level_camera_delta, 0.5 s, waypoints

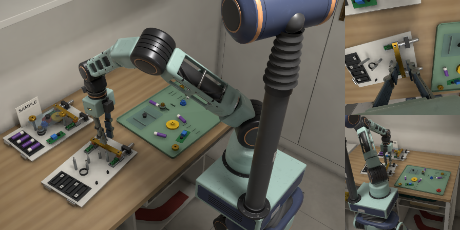R -238 982 1058, 5 100 -3, 54 0 84, 27. Base. Camera 1068, 0 64 77, 100 0 0

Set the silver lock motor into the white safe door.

R619491648500456504500 B500500500
